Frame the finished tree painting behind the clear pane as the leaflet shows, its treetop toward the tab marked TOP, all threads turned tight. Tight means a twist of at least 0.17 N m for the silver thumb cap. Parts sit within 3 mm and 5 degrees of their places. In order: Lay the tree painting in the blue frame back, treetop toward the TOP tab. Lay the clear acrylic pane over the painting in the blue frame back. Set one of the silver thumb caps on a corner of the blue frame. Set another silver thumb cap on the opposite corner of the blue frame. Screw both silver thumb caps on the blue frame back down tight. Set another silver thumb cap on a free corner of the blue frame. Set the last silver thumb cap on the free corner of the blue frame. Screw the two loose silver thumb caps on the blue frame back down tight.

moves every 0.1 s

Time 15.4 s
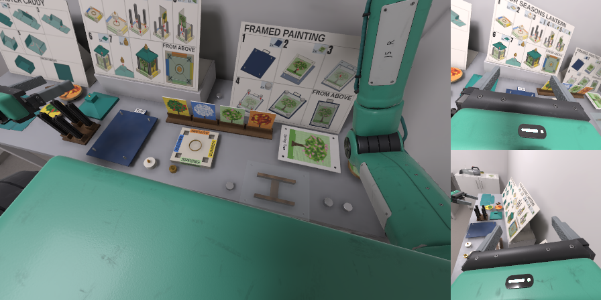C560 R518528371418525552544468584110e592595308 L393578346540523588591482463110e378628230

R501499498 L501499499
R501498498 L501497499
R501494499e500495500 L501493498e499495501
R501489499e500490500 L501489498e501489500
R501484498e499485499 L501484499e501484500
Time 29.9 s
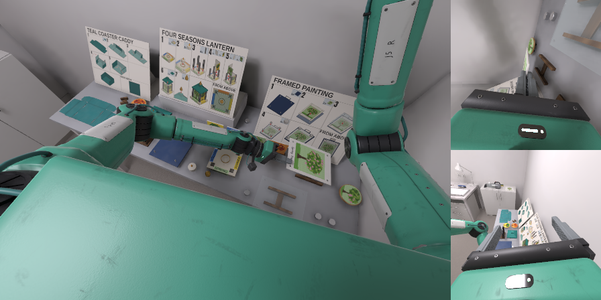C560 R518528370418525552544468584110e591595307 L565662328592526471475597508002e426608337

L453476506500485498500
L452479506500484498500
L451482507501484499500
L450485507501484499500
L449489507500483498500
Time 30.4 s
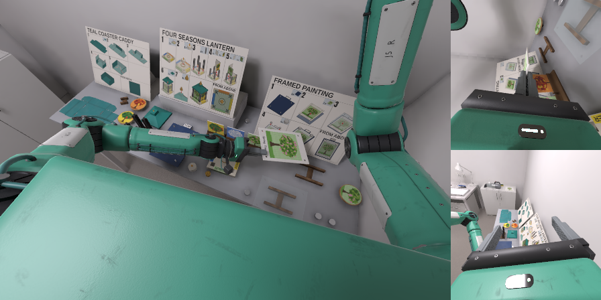C560 R518528370418525552544468584110e591595307 L539650332597525501475597501002e394609323

L448494507500482498500
L448497507501482499500
L449497507501483499500
L450498507501483498500e469508438
L451498507501483498500e475506438
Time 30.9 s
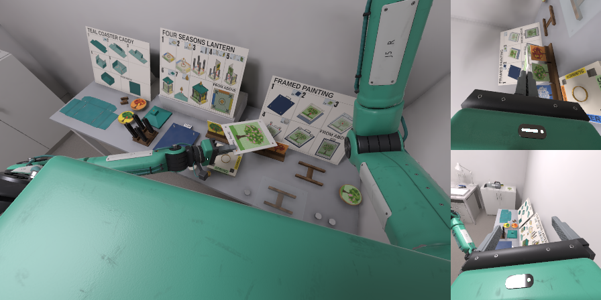C560 R518528371418525552544468584110e591595307 L507647338591523535479597493002e371615290

L451498506500484498500e481506436
L449499506500483499500e486505434
L448499507501482499500e493507430
L446500507501482499500e501508427
L445502507501481499500e507507429
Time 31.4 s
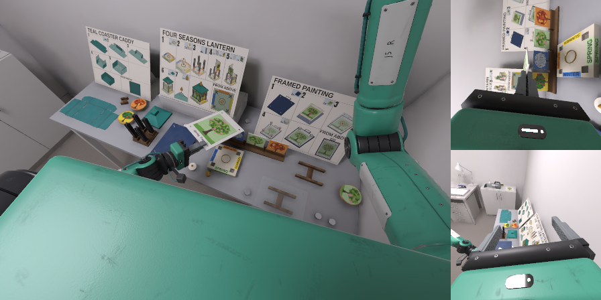C560 R518528371418525552544468584110e592595307 L481646342577521560483598488002e363616254

L445503506501481498500
L449507506500483498500
L457513505500486499500
L467521503501489500500
L476528501501491500500
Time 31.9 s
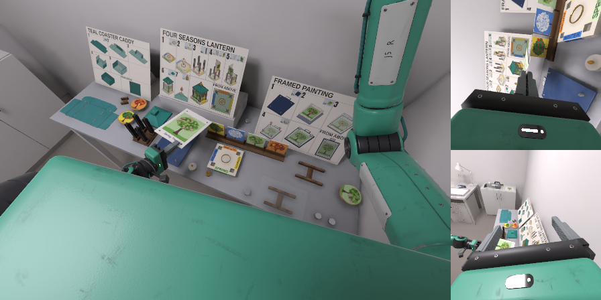C560 R518528371418525552544468584110e592595308 L452652346556520581489598484002e371620226

L481530501500493499500
L483531501500494499500
L484531501500495500500
L485529501500495500500
L488523500500495500500
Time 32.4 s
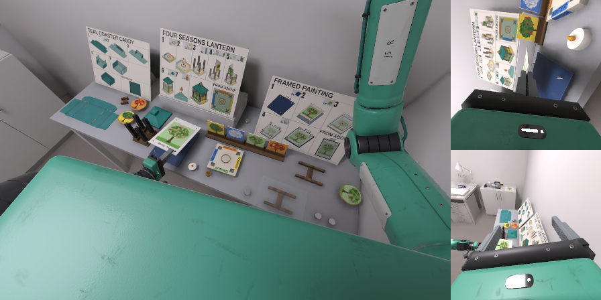C560 R518528371418525552544468584110e591595308 L442669347546519587492598483002e387629217

L492516499
L496508499500498500500
hold
hold
hold
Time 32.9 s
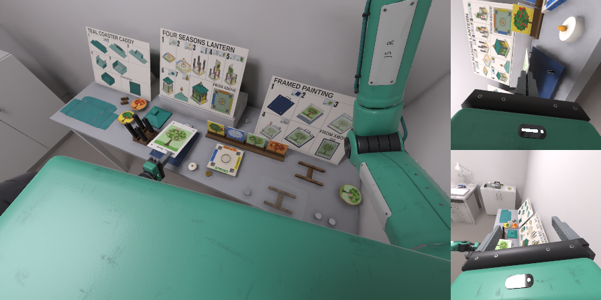C560 R518528371418525552544468584110e591595308 L440674347543519588492598482002e391631215

hold
L500500498
L500501497501501500500
L500503497
L500504497
L500504498
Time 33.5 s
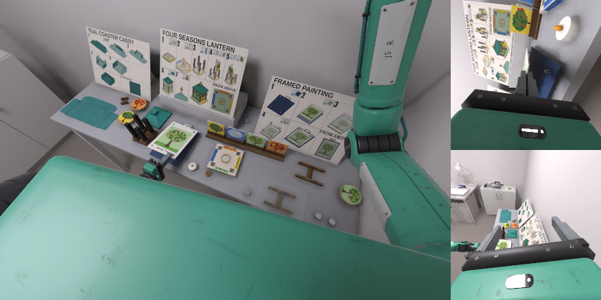C560 R518528371418525552544468584110e591595308 L440676346544519588492598483002e392631214

L501505499e507504500
L501505499e507505500
L501504499e504503501
L500502499e501502502
L500501499
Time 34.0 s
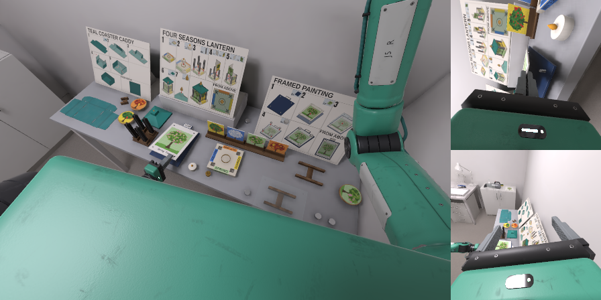C560 R518528371418525552544468584110e591595308 L440678346544519588492598483002e395633214

hold
L501499499500500501510
hold
hold
hold
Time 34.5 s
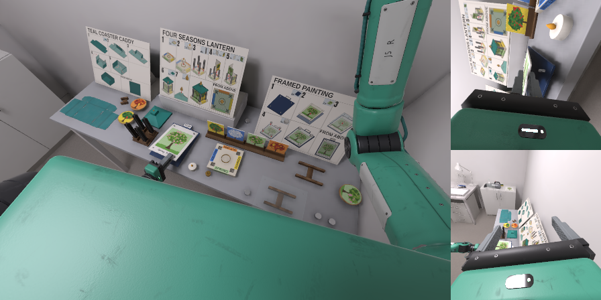C560 R518528371418525552544468584110e591595308 L440679346544519588491598483012e394633214

L500499499501500500516
hold
L500499499500500500516
L500498499
L501498499500500500511
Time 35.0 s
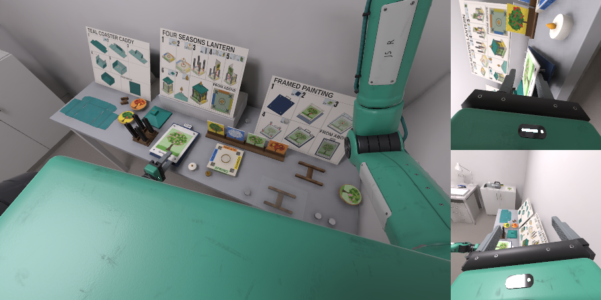C560 R518528371418525552544468584110e591595308 L440678346544519588491598483044e395633214

L500499498
L500499497499500500500
L499499495497500501500
L498499493497500502500
L497499492497500502500
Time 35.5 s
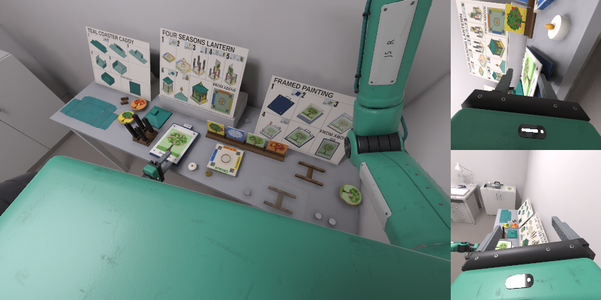C560 R518528371418525552544468584110e591595308 L439678344543522587490597480056e391631214

L497499492496500502500
L497499493496500502500
L498499494497500502500
hold
hold
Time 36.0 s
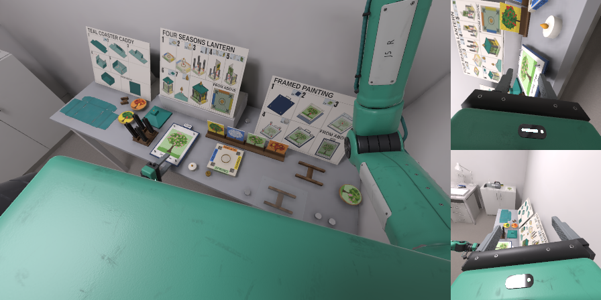C560 R518528371418525552544468584110e591595308 L438679341543529586487596474056e385626214

L501499499
hold
L500498498
L499495496
L500491493500501500500
L506485489500504500500
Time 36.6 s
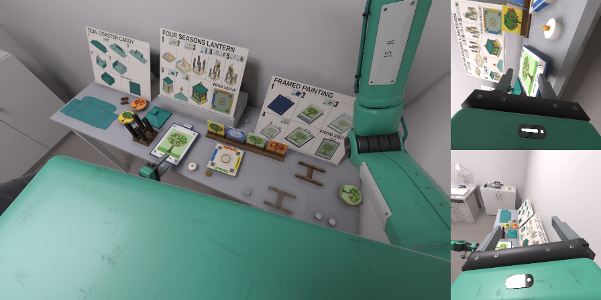C560 R518528371418525552544468584110e591595308 L438676339544529585487596474056e384624213

L515479486500508501504
L530476487500514501500
L542476488500518501506
L549481489499520501500
L553488487499522502503
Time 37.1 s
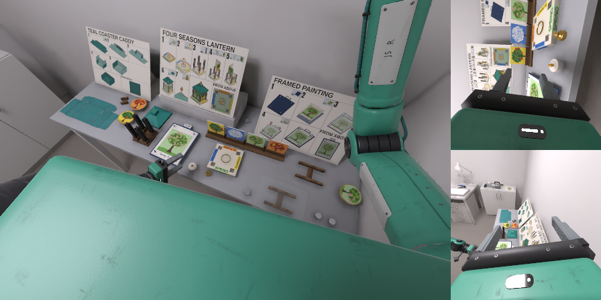C560 R518528371419525552544468584110e591595308 L455665334564530571479595478062e366614227

L555493486500524502500
L554497485500524501503
L547499487499521501500
L540500488499518502500
L537500489499517502503
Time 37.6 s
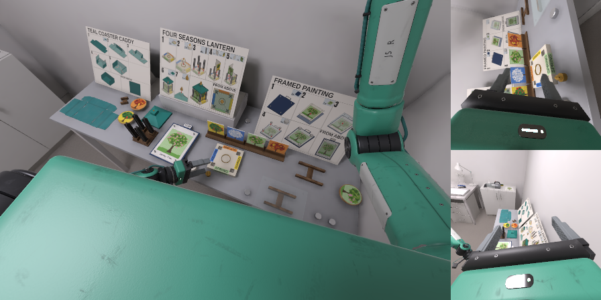C560 R518528371419525552544468584110e592595307 L484664325587533537469594489071e359610264

L535502489500517501500
L534503490500516501500
L535503490499516502503
L536504490499517502500
L536505490500517502500
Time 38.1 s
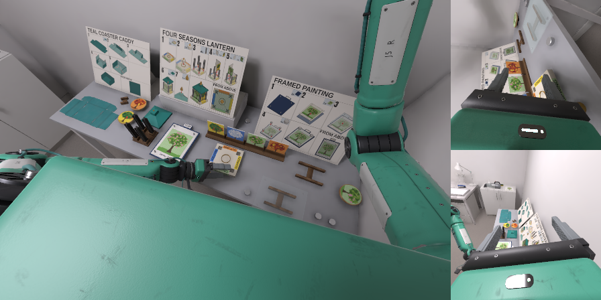C560 R518528371419525552544468584110e591595307 L504666320593535509465594498074e368608296

L539505488500518501503e536496556
L545507486499521502500e548495560
L548509485499523503503e559490565
L547510487500522502500e565487560
L541510488500519502500e561490545
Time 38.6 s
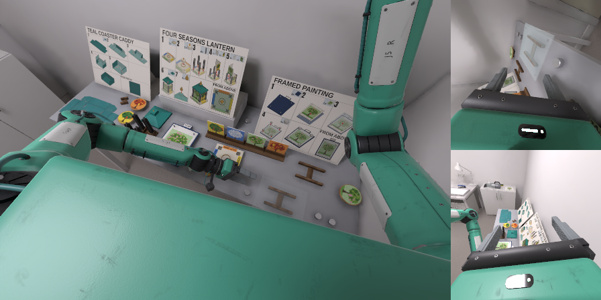C560 R518528371419525552544468584110e591595307 L527672313589538473464593512080e395605327

L530507490500514502500
L518504493500509501500
L508501496
hold
hold
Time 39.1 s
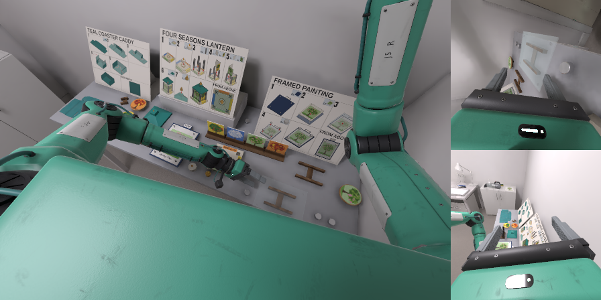C560 R518528370418525552544468584110e591595307 L534674311585539463465592516080e408604335

L500499500500501500500
hold
hold
L502504498
L504509497500499501500
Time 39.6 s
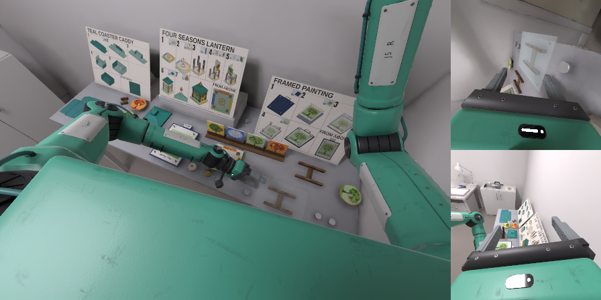C560 R518528371418525552544468584110e591595307 L535675310584539462465592516080e409604335

L505513497
L506515497501499500500
L508512496
L509507495
L509504495
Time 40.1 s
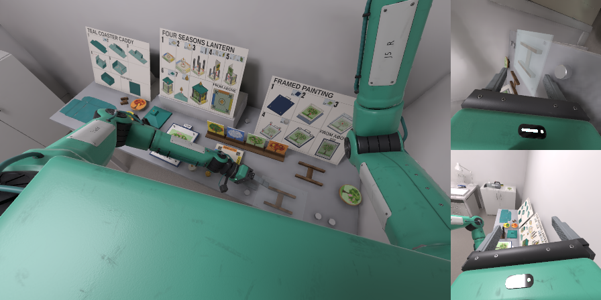C560 R518528371418525552544468584110e591595307 L539682309585539464464592516080e413609333

L510501495
L509500495499500498500
L506499496498500496500
L503498497497500494500
L502498499497500493500
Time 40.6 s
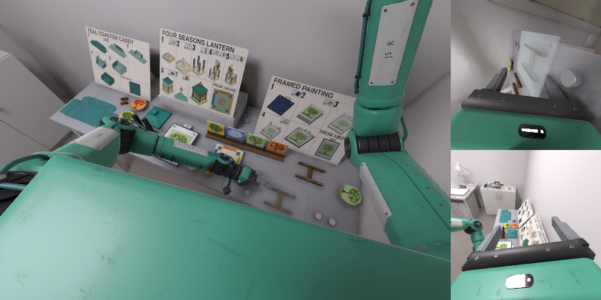C560 R518528370418525552544468584110e591595307 L542681307587532462471595513080e415615329

L499499500498500495500
L499499500499500496500
hold
L500499499
hold
L500499499500500500460
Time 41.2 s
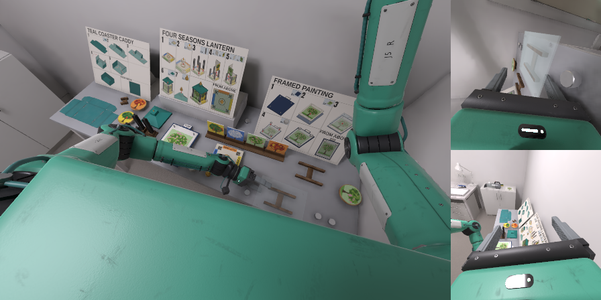C560 R518528371418525552544468584110e591595307 L542681307588527462475596511080e413618325

L500499499500500500460
L500499499500499500460
L500499499500500500460
L500500499500500500464
hold
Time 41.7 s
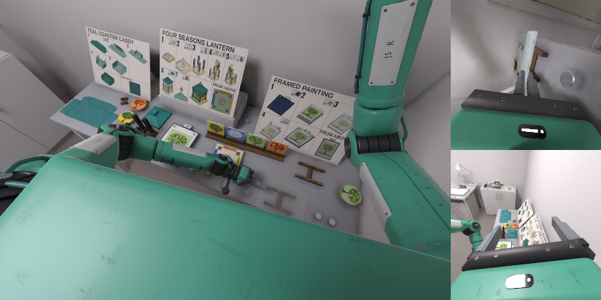C560 R518528371418525552544468584110e591595307 L542681307588527462475596511006e413619325

hold
hold
hold
hold
L500495499
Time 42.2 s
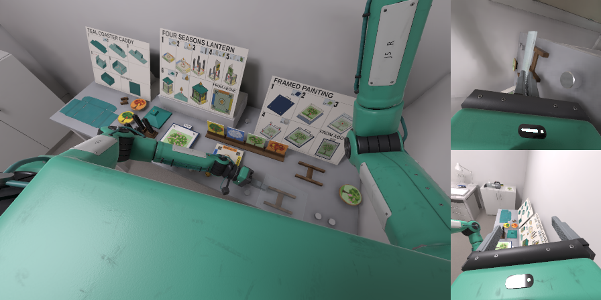C560 R518528371418525552544468584110e591595307 L542681307589525462477597510003e413619324

L499487499
L497478501
L493471503500498499500
L481472506500494499500
L469477511500491499500
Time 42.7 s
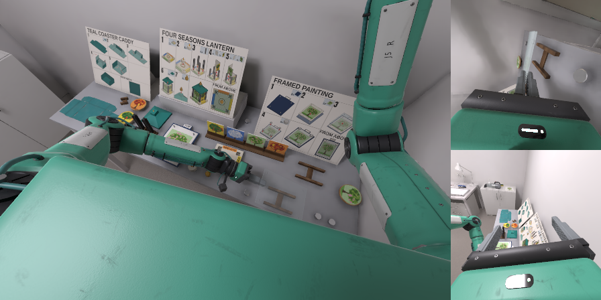C560 R518528371418525552544468584110e591595307 L539671309590528465474596510003e405611328

L461482515500489498500
L457484517500487498500
L455485517500486498500
L455485517500486498500
L455485518500486498500
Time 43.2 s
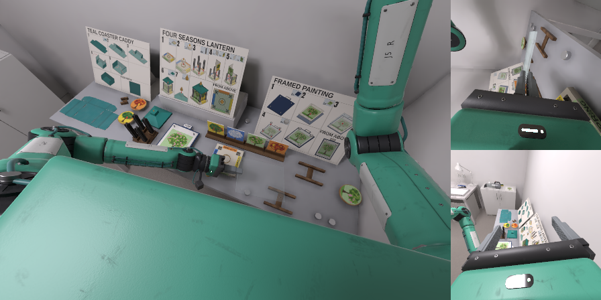C560 R518528371418525552544468584110e591595307 L516662318596526488474597504003e378606312

L456485518500485499500
L456484518500485499500
L455483517501485498500
L455484517501485498500
L457484516501484499500
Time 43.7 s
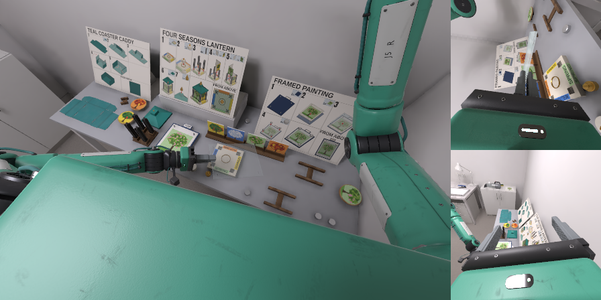C560 R518528371418525552544468584110e592595307 L488653330595524519476597497003e358598289

L459484515501484499500
L460485515500484498500e483488462
L461487515500484498500e487490464
L461491515501483498500e491496461
L461496514501483498500e497505455
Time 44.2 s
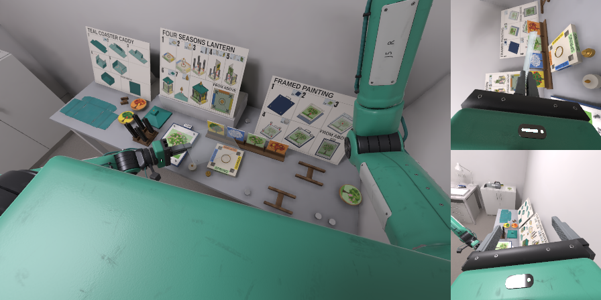C560 R518528371418525552544468584110e592595307 L468646339587523544478597491003e349592267

L459505514501481498500e504517449
L457516514501480498500e512526447
L459527513501480498500e519533450
L462533512501481498500e525536457
L466534510501482499500
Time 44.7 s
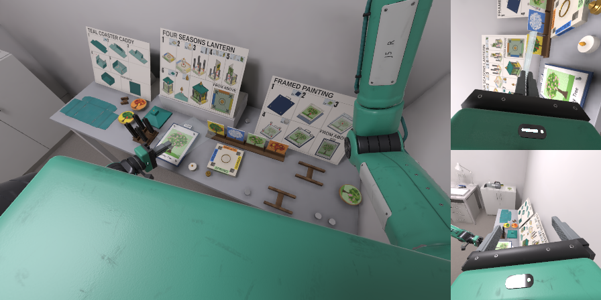C560 R518528371418525552544468584110e592595307 L442656348564520574486598485003e356604241

L470532508500484499500
L474528507500486498500
L479523506501488499500
L486516503501491499500
L493509501500495499500
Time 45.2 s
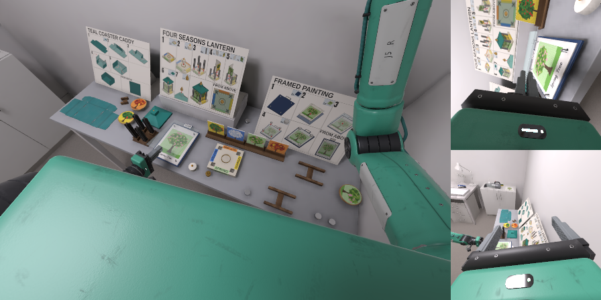C560 R518528371418525552544468584110e592595307 L429670352545520587491598483003e369618228

L497503500
hold
L501498499501500500500
hold
hold
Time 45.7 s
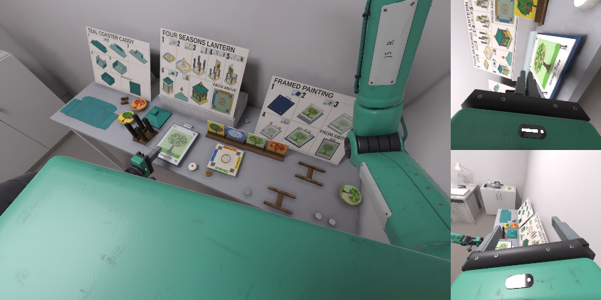C560 R518528371418525552544468584110e592595307 L428672352543520588491598483003e370619228

L501500499
L501503500501499499500
L501506500502499499500
L502507499502499500500
L501507499
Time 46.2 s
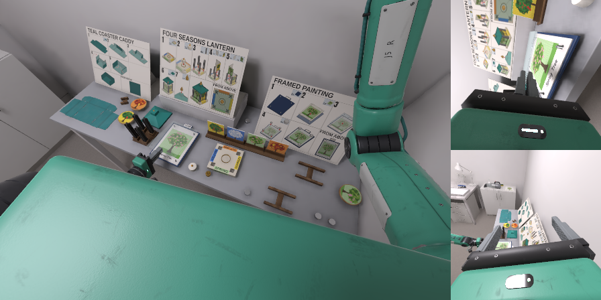C560 R518528371418525552544468584110e592595307 L428674352542518589492598484003e372621228

L501506500
L501506500
L501505499
L501503498
L500502498
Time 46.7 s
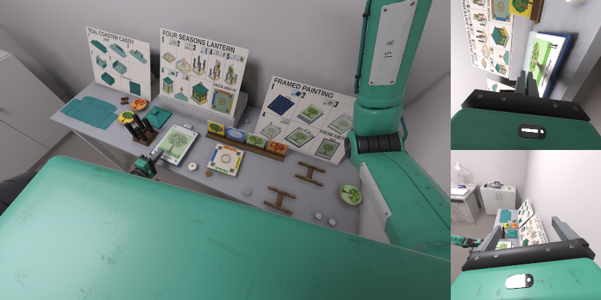C560 R518528371418525552544468584110e592595307 L428678353542517589493599485003e373623229

hold
L500500499499500501510
L500500499499500501509
L501499499
L501498499
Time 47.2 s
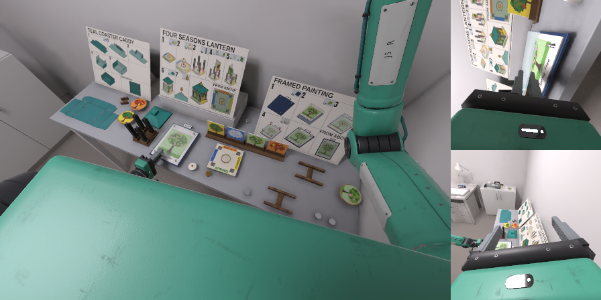C560 R518528371418525552544468584110e592595307 L428678352542518589492598484012e373622229

L501498499500500500516
hold
hold
hold
L500498499500500500515
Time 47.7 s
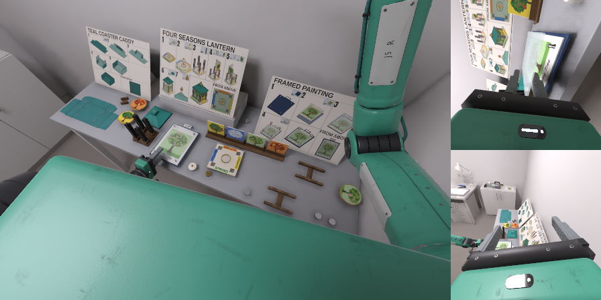C560 R518528371418525552544468584110e592595307 L428678353542518589492598484029e373622229

hold
hold
hold
L501499499500500500512
hold
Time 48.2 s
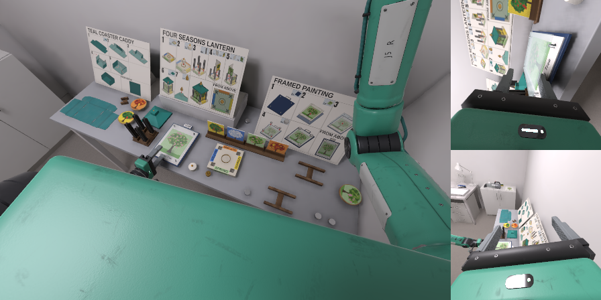C560 R518528371418525552544468584110e592595307 L428678353542518589492598484056e373622229

L500499497499500501500
L498499494498500502500
L497499492497500502500
L498499491496500502500
L498499492496500502500
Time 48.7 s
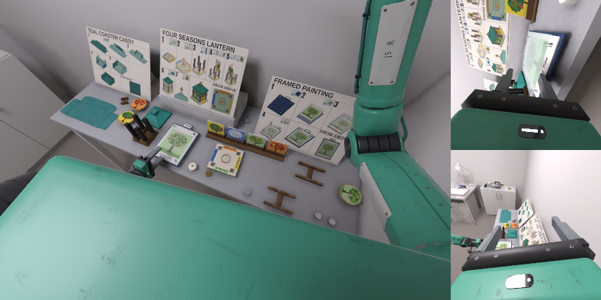C560 R518528371418525552544468584110e592595307 L427678350541523588489597479056e372620227

L497499493497500502500
L498499494497500501500
hold
hold
hold
hold
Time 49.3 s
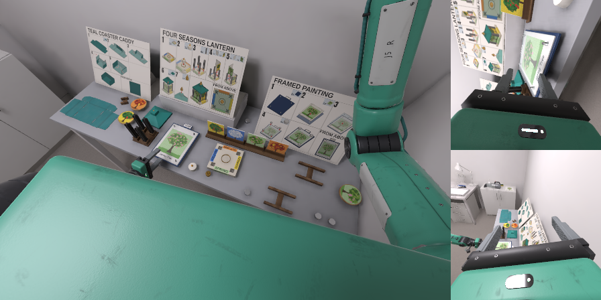C560 R518528371418525552544468584110e592595307 L426678348541528587488596475056e371619225

L507495499499500501500
L514491499496500502500
L525485499493500504500
L535479499490500505500
L541478499488501505500
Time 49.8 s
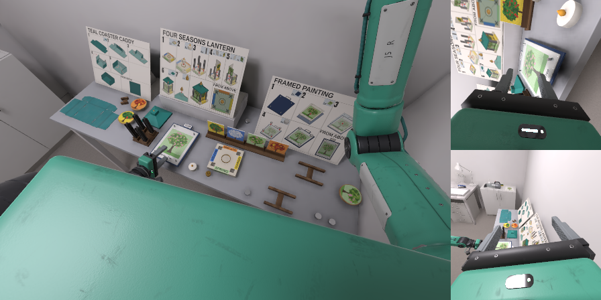C560 R518528371418525552544468584110e592595307 L437673348539539583483592465056e381626219

L543479499487501506497e543531501
L544483499486501506500e544532510
L545486499486500506497e544532519
L546488498486500506500e544530528
L547488498485501507496
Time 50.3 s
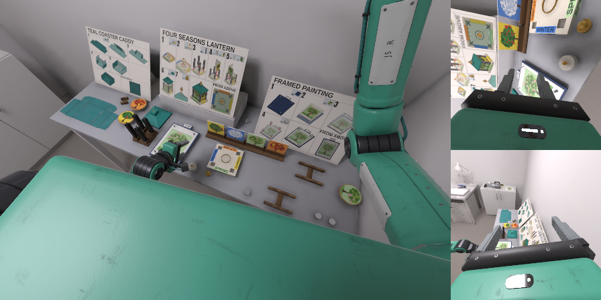C560 R518528371418525552544468584110e591595308 L461664348534563570473578443049e406643225

L547488498485501507500
L547489498485501506497
L545490497486501506500
L541490497487501506500
L531492498490501504500e532506535
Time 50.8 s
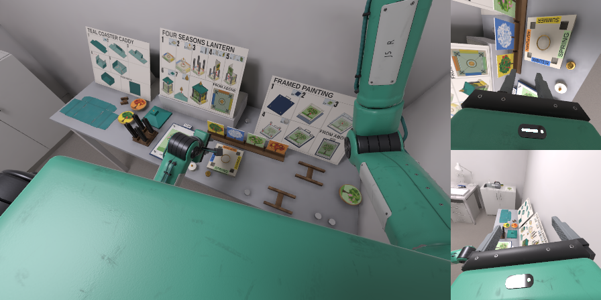C560 R518528371418525552544468584110e591595307 L486658347526583550463556426042e431653247

L520494498493500502500e520502524
L509497498496500501500
hold
hold
hold
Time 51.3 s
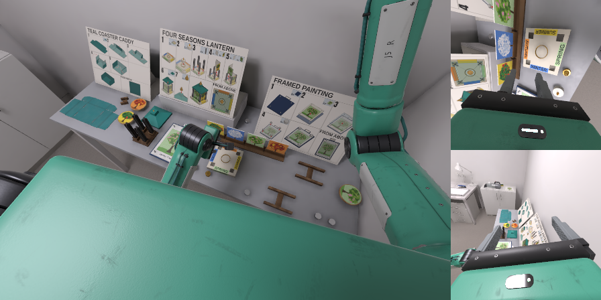C560 R518528371418525552544468584110e591595307 L491656347524587544462550422042e436654253

hold
hold
B499502497
B498509489
B497520477
B496530464
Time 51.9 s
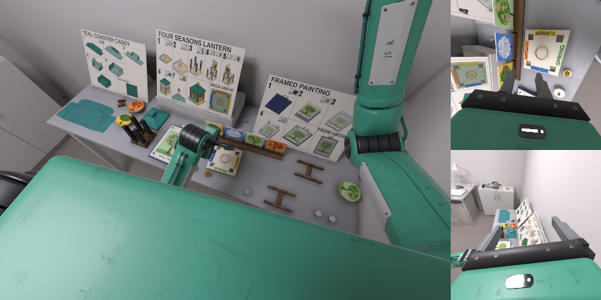C560 R518528371418525552544469584110e589595308 L491656347523587544462550422042e435654253

B495539453
B495546444
B495552437
B494557431
B494560427
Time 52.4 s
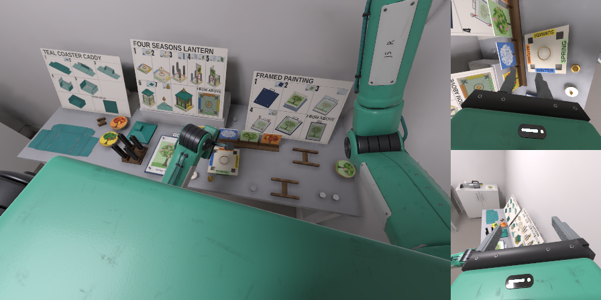C560 R518528371418525552544468584110e590595305 L491657347524587544462550422042e433654255

B494561425
B494561426
B494559429
B494554434
B495549440
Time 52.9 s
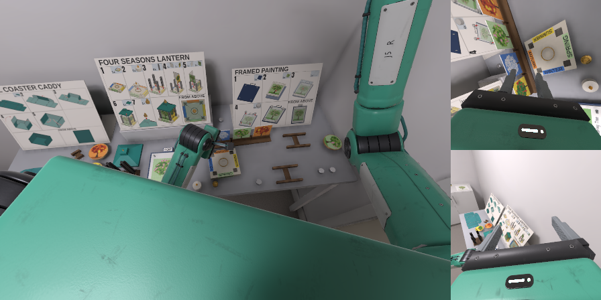C560 R518528371418525552544468584110e592595308 L492657347524587544462550422042e437654253

B495542449
B496533460
B497523472
B498513484
hold
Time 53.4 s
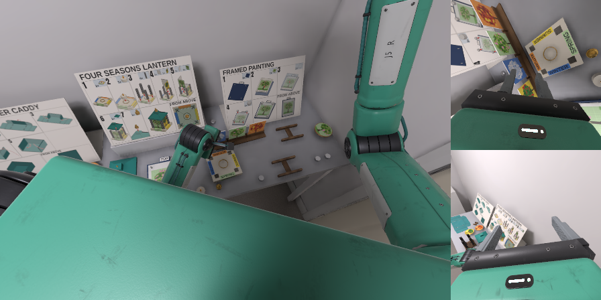C560 R518528371419525552544468584110e592595307 L492657347524587544462550422042e437654253

hold
hold
hold
hold
R503506498499500498500 L506501496498500501500
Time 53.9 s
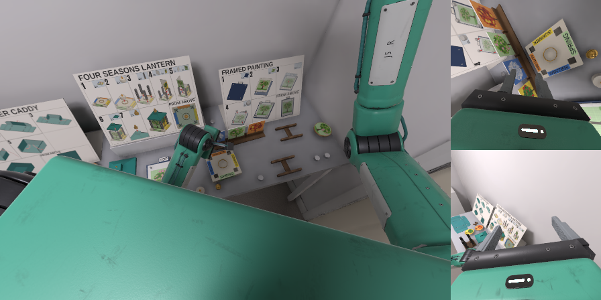C560 R518528371418525552544468584110e591595307 L491657347524587544462550422042e436654253

R509515496498500497493 L515503492496500502500
R518527495498499494500 L527505487493499503500
R523538493499499490490 L537507482490497504500
R526544492499498488500e522516481 L542509479488495505500e542497508
R527545492500497487495e521516480 L544509478487494505500e543495507
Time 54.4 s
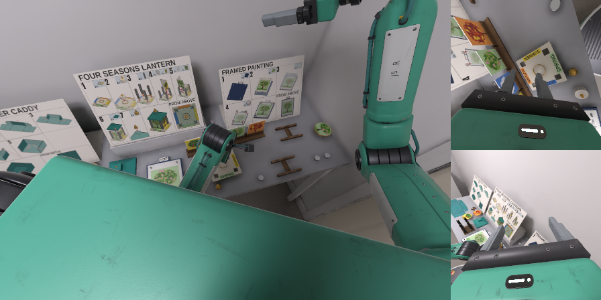C560 R527545368422538550538465586097e600601300 L507660339516594531463535414042e451653255

R526546493500496486500e523514479 L542512479487493504500e534494510
R526547492500495486494e523512478 L540517479488493504500e518496519
R526546492500495486500e522511478 L537523481489494504500e507497526
R526546493500495486494e521509478 L534527483490494504500e504497528
R525546492500495486500e520508478 L532529484491493503500e505496525
